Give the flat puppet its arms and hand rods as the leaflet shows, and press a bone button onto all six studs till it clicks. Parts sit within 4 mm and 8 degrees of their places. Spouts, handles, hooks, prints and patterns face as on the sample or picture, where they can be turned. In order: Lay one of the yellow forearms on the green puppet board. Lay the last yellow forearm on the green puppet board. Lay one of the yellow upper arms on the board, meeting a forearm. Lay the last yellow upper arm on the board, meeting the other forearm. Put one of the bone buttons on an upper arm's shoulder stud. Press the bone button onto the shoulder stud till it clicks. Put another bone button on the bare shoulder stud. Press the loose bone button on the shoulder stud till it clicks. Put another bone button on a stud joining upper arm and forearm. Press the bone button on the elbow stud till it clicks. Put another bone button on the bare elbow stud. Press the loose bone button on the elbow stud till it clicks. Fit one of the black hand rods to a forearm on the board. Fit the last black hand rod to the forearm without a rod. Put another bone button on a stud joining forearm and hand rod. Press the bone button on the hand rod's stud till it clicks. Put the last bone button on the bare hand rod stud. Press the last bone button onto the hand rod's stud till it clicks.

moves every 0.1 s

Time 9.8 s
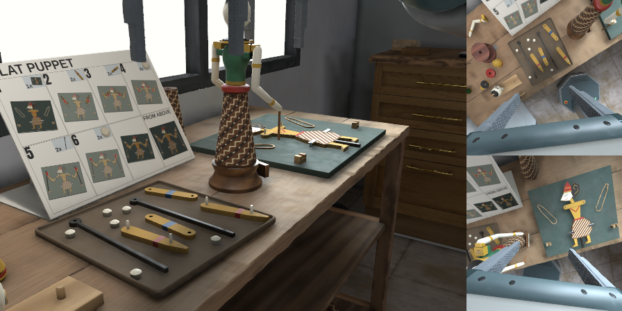C518 R526527518500600500584500554128e609478508 L489520403500600500584500554128e476473322

R502499499 L502499500500500500460
R506499499 L505503505500502500460
R512499499 L510511513500506500460e494501515
R525499499 L517521524500510500460e491500526
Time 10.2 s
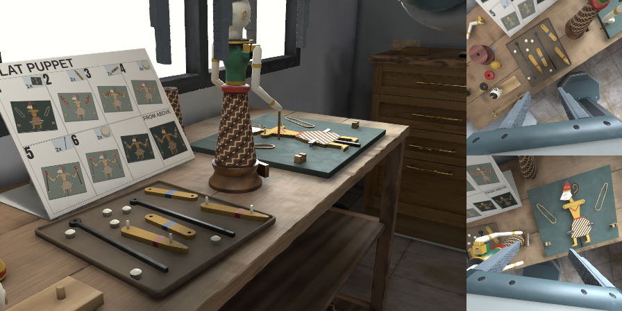C518 R528527518500600500584500554128e610478509 L490522405500600500586500550057e475472323

R539499498 L523531534500514500460
R553499494e551493529 L526538539500516500470
R562499488e560491530 L528541541501517500500
R566499480e561492527 L527544540501518500500
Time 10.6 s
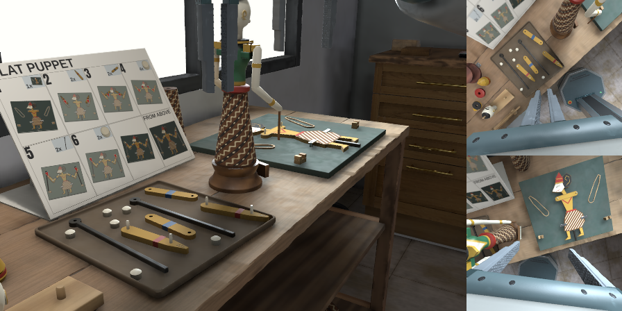C518 R544527516500600501584500554128e626476518 L498535419500600499594500534017e472469336

R566499473 L526547538501518500500
R564499468 L524550536501518500500
R562499465 L522553534501518500500
R561499462 L520555530501518500500
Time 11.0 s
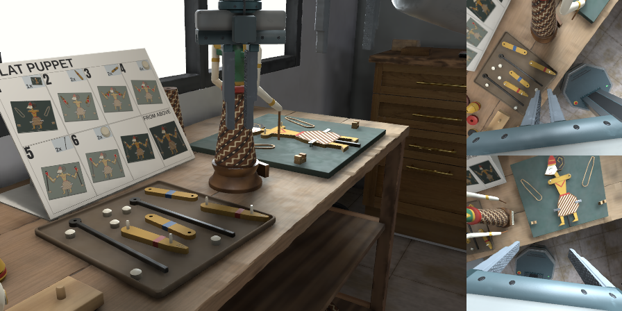C518 R565527506499600501584500554128e645475526 L506553431500600499599500513017e470468354

R560499459 L518557527501518500500e496514550
R559499458 L515558522502518500500e496522543
R558498457e536494504 L512558517502518500500e494534535
R556498459e534493502 L508552511501516500500e494536527
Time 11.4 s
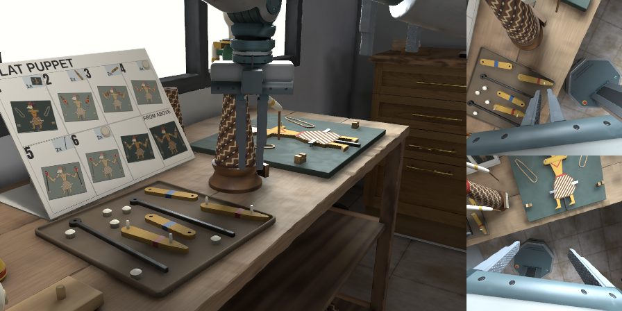C518 R585527492499600501584500554128e659474528 L510572438500600499600500492017e468475369

R552499461e530493501 L505542506501512500500
R543500468 L503529503501508500500
R532499476 L501518501
R520499485 L501510500
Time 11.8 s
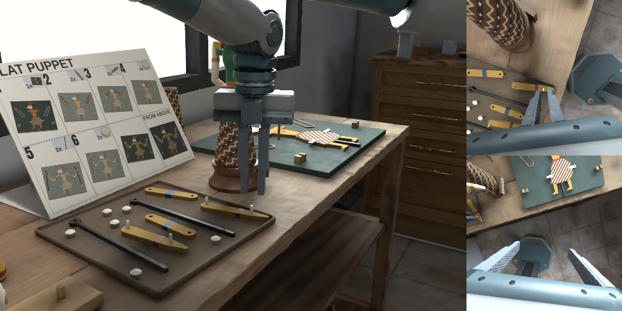C518 R598527482500600501584500554128e668472529 L511582439500600500599500483017e467482374

L501506500
L500504500
hold
L501501499
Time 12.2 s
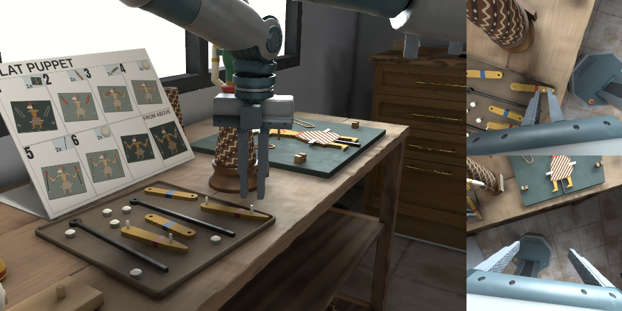C518 R600527481500600500584500554128e669472529 L511584439500600500599500483017e467484374

hold
L501500499
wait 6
R502499499 L502498499
R502498499
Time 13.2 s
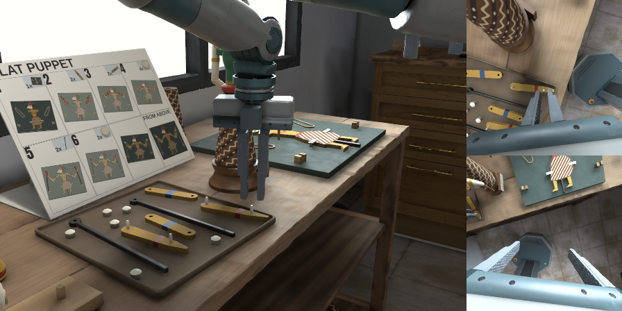C518 R600527481500600500584500554128e669472529 L511584439500600500599500483017e467484374

L502498499
hold
hold
L501500500
L500504500
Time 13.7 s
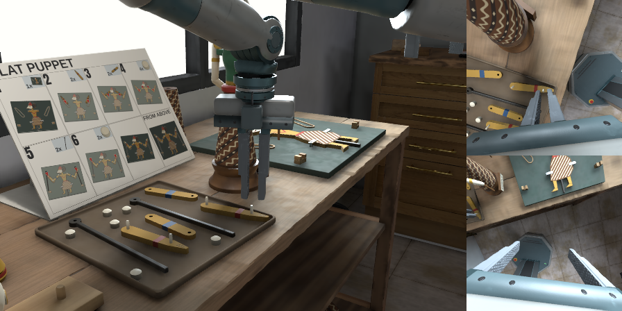C518 R600527481500600500584500554128e669471529 L511584439500600500599500483017e467484374

L500509500
L499513500
L500515499
L500513500
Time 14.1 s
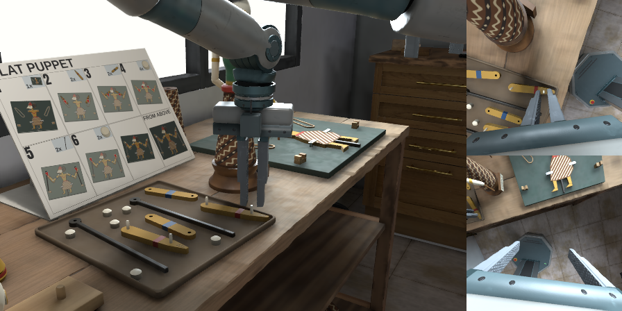C518 R600527481500600500584500554128e669471529 L511588439500600500599500483017e467486375

L501510499
hold
L501502500
hold
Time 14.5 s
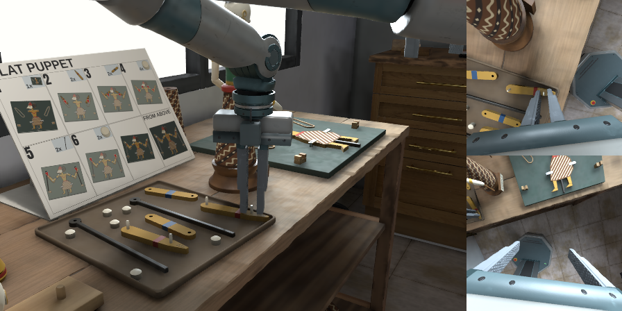C518 R600527481500600500584500554128e669471529 L511591439500600500599500483017e467488376

hold
L501499500500500500483
hold
hold
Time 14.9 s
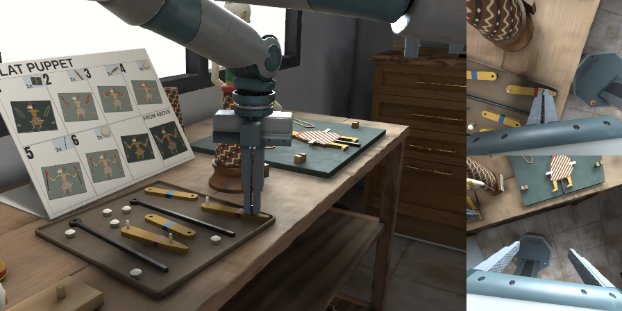C518 R600527481500600500584500554128e669471529 L511591439500600500599500483004e467488376

hold
L501498499
L501492499
L501484499
L501475500e501485496
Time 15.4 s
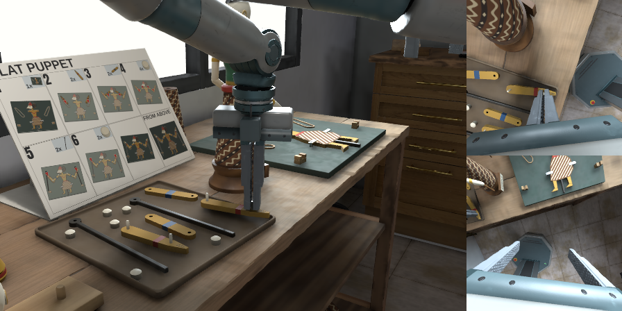C518 R600527481500600500584500554128e669471529 L511588439500600500599500483004e467487375

L503469500
L509467500500496500500
L517469500500490500500
L525476501500484500500
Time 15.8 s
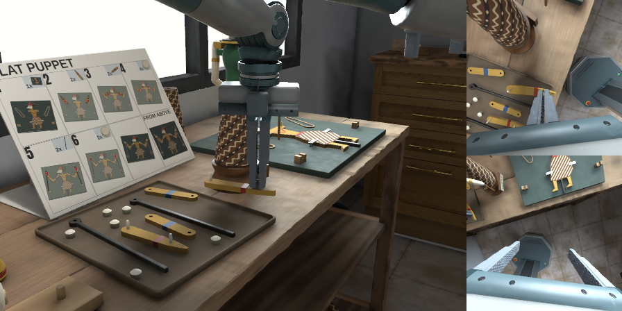C518 R600527481500600500584500554128e669471529 L514578440500600501599500490004e467481374

L531483501499480500500
L535489502499478500500
L537494503500477500500e509491533
L538497503500477500500
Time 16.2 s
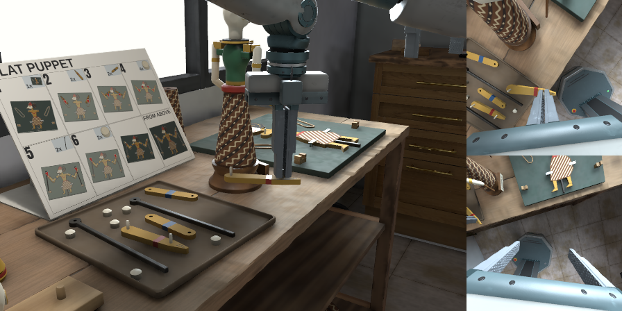C518 R600527481500600500584500554128e669471529 L524574440499600500599501512004e469478383

L538498502500477500500
L537499502500480499500
L535500502500485499500
L524500501500491499500
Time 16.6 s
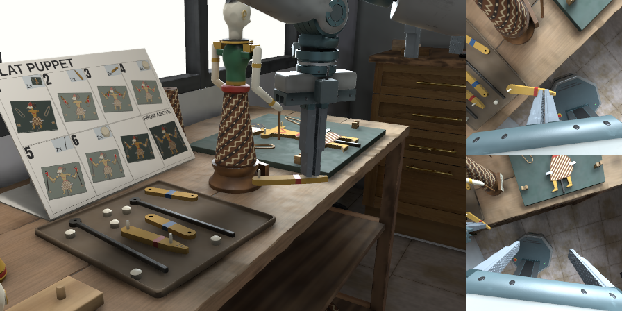C518 R600527481500600500584500554128e669471529 L537574442500600500593500536004e473476394

L513499500
hold
hold
hold
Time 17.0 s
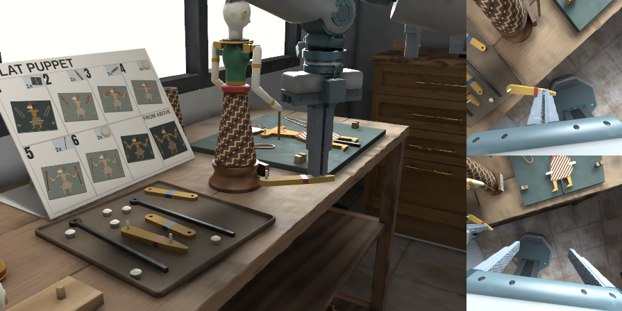C518 R600527481500600500584500554128e669471529 L539574442500600500592500538004e474476397

hold
B500499500
B502494501
B504488503
B506482505
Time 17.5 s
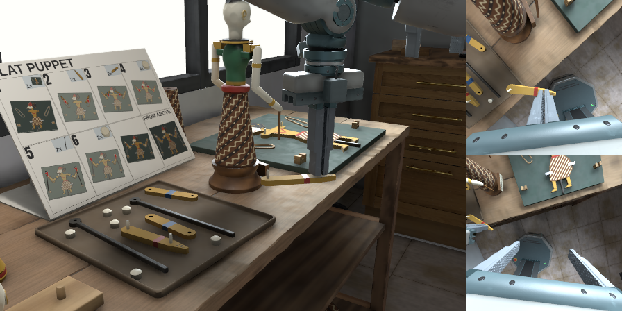C518 R601527482500600500584500554128e670471531 L540574443501600500592500539004e475476398

R503500501 B507476507
B509469508
B511464509
L502499500 B513459511
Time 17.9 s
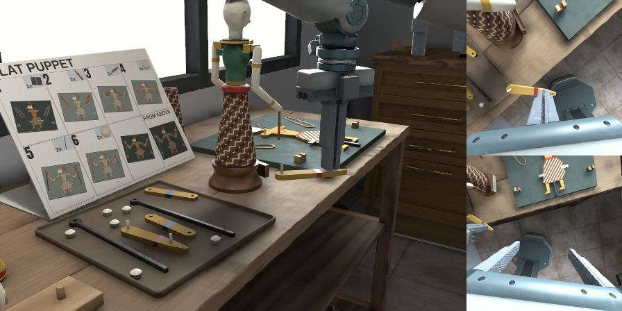C518 R606527490500600500583500556128e675471542 L546574450500600500591500541004e484476405

B515454512
B516450513
B517446514
B518442516
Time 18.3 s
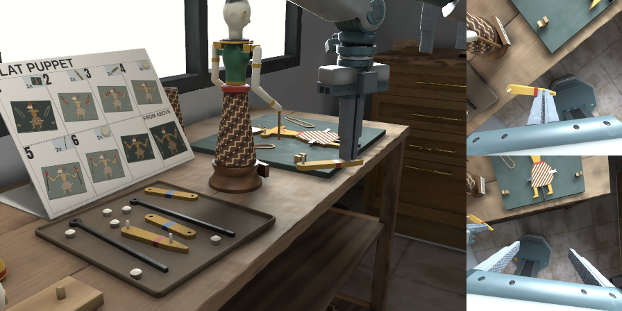C518 R617527509500600500580500559128e683471561 L559574465500600500590500545004e497476417

B520439517
B521437517
B521435517
B521433517
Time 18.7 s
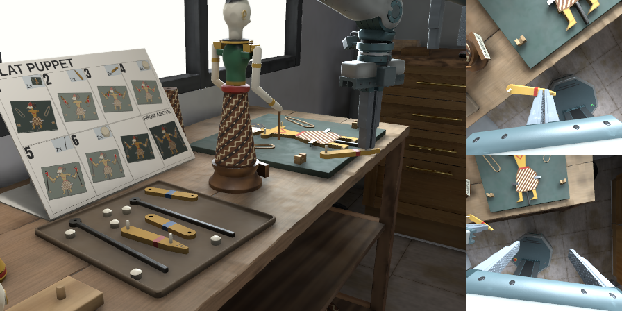C518 R629527531500600500577500564128e692471586 L573574484500600500587500549004e514476432

B522432518
B522431518
B522431518
B521433518
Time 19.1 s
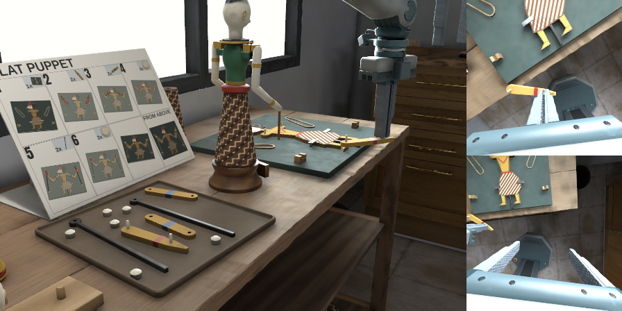C518 R641527555500600500574500568128e700471614 L588574506500600500584500554004e531476450

B521434518
B521436517
B520438516
B519441515
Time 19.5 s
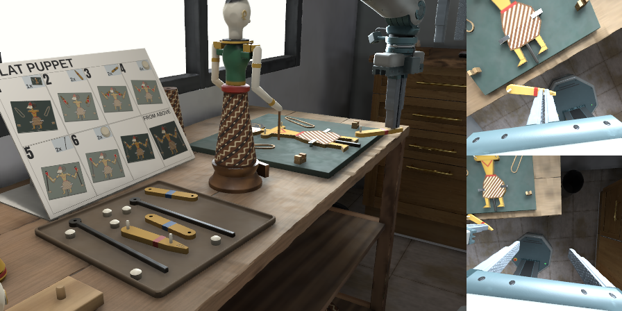C518 R651527578500600500570500571128e707471640 L600574526500600500581500558004e547476468

B518444515
B516449514
B515453513
B513458511
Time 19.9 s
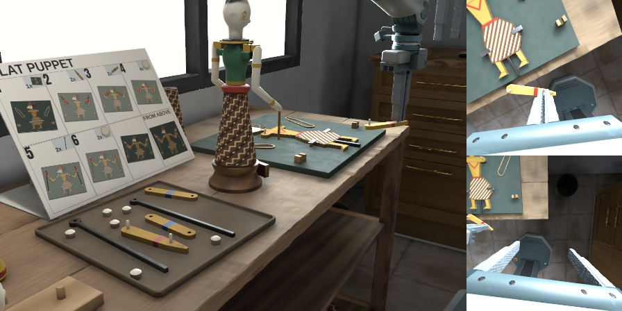C518 R657527598500600500567500574128e711471662 L609574543500600500579500562004e558476483

B512462510
B510468508
B508474507
B506480505
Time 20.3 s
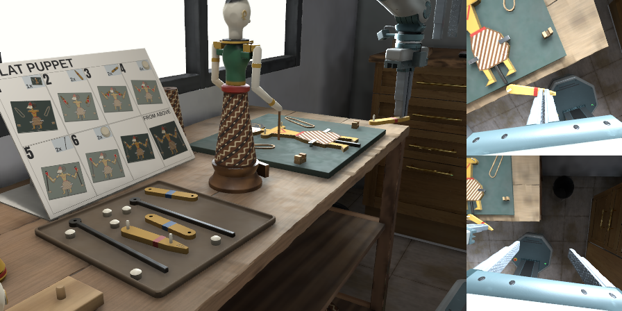C518 R661527609500600500565500576128e713471675 L614574554500600499577500564004e565476493

B504485504
B502492502
hold
hold
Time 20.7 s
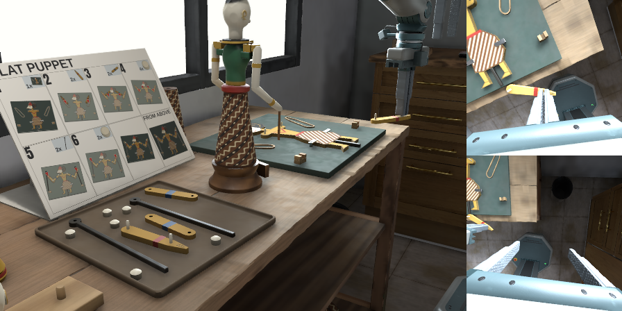C518 R663527614500600500564500577128e714471679 L616574558500600499577500564004e567476495

hold
hold
hold
hold
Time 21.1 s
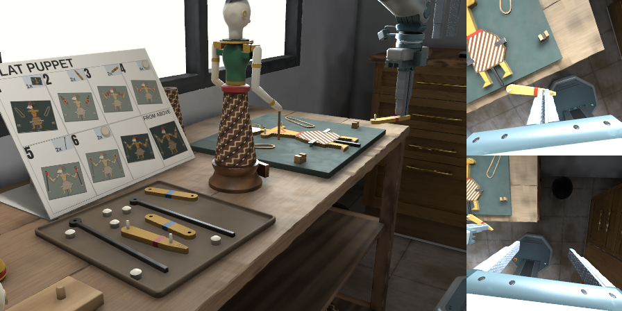C518 R662527613500600500564500577128e714471679 L616574557500600500577500564004e567476495

hold
hold
L491499507500495500500
L482499516500490500500
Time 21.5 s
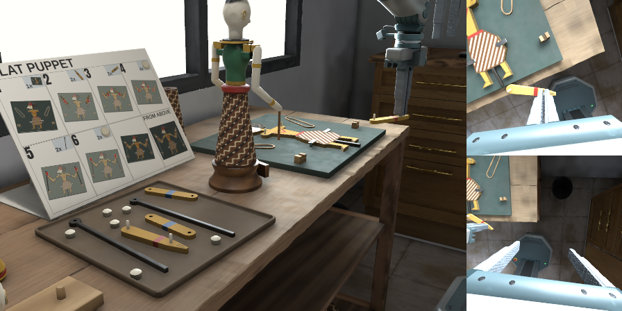C518 R662527613500600500564500577128e714471679 L615574558500600500576500565004e567476495

L473499524500483500500
L469500527500479500500
L467499528500477501500
L466499529501476501500e501501511
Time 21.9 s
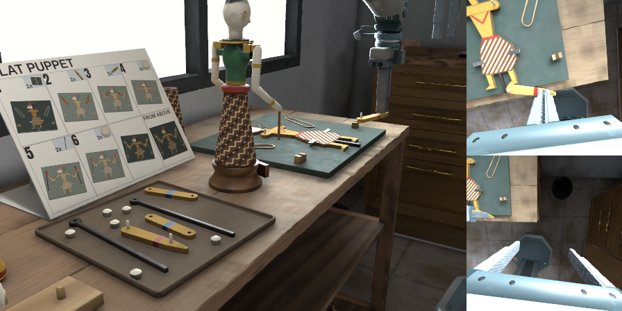C518 R662527613500600500564500577128e714471679 L605574566501600499560500580004e567477497

L466499529501475501500e501500512
L466499529501475501500e501501514
L466500529500475500500e501503516
L467500529500475500500
